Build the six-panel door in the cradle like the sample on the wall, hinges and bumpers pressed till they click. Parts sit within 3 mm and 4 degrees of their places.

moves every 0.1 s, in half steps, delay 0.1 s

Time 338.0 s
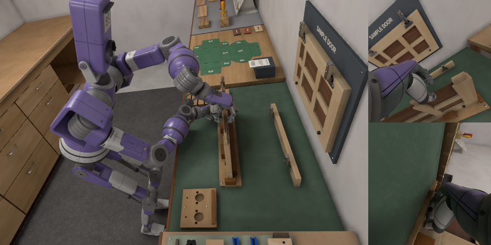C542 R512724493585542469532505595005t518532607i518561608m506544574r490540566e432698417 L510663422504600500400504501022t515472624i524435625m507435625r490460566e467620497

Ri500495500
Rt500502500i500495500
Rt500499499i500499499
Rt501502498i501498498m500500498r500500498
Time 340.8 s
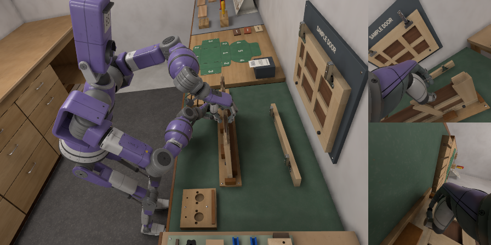C542 R508718492590544499495513599003t518533607i518558607m507544567r490541560e441688400 L510663422504600500400504501022t515472624i524435625m507435625r490460566e467620497

hold
R503500500500498503500
R507500502500494503500
R511500501500492503500
R511500498
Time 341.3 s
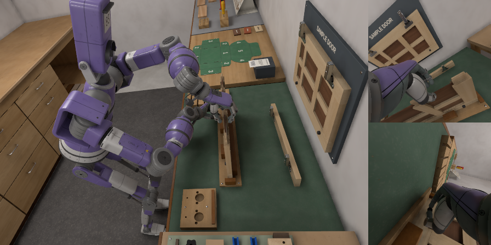C542 R508718493589545501492513599003t518533607i518558607m507544568r490541560e442686399 L510663422504600500400504501022t515472624i524435625m507435625r490460566e467620497

R511500498
R507502499
R506500500
R506500500
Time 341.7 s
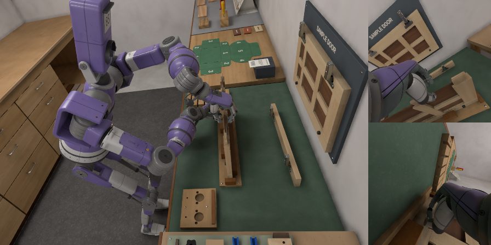C542 R511718493589546503490513599003t518533607i518558607m507544568r490541560e444684399 L510663422504600500400504501022t515472624i524435625m507435625r490460566e467620497

R506500500
R506500500
hold
R503500500
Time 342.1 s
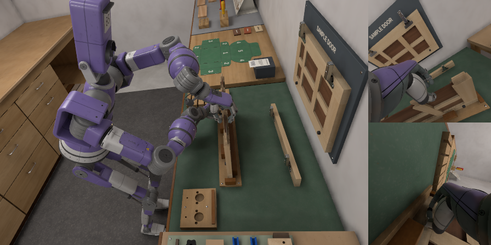C542 R512718493589546503490513599003t518533607i518558607m507544568r490541560e444684400 L510663422504600500400504501022t515472624i524435625m507435625r490460566e467620497

R502500499
R502500499
R502500499
R503500500
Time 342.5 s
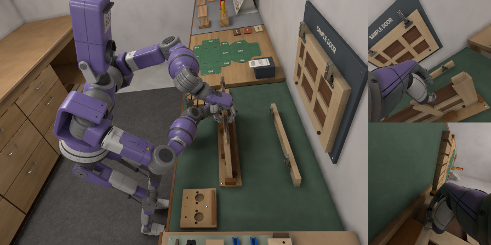C542 R512718492589546503490513599003t518533607i518558607m507544568r490541560e444684400 L510663422504600500400504501022t515472624i524435625m507435625r490460566e467620497

R503500500
R503500500
hold
R500500500
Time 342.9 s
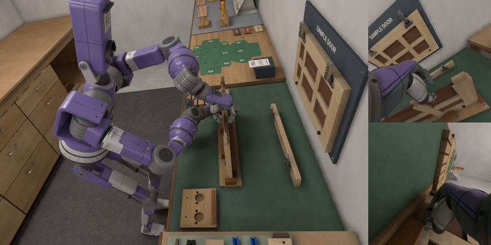C542 R513718493589546503490513599003t518533606i518558608m507544568r490541560e445684400 L510663422504600500400504501022t515472624i524435625m507435625r490460566e467620497

hold
hold
hold
hold
hold
